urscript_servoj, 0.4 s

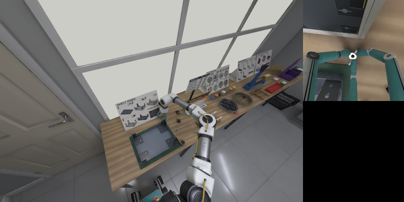R joints 115 55 -121 70 -75 78 -56, 640 -407 10, -1 1 -100, -40 -92 0, 13, tips 0 -14 199, 10 5 199, -11 7 199. Torso joints 238. Base. Camera 176 -45 955, 59 -29 -75, -44 -90 0
servoj([2.0015, 0.9595, -2.1077, 1.2149, -1.3070, 1.3532, -0.9777])
rq_move(237)
set_thumb([0.000, -0.014, 0.199])
set_index([0.010, 0.005, 0.199])
set_middle([-0.011, 0.007, 0.199])
set_torso([0.238])
set_base([0.000, 0.000, 0.0000])

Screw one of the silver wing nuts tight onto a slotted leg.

servoj([2.0485, 0.9578, -2.1244, 1.2173, -1.2914, 1.3852, -0.9800])
rq_move(254)
set_thumb([0.000, -0.003, 0.195])
set_index([-0.003, -0.001, 0.193])
set_middle([0.002, -0.001, 0.194])
set_torso([0.239])
set_base([0.000, 0.000, 0.0001])
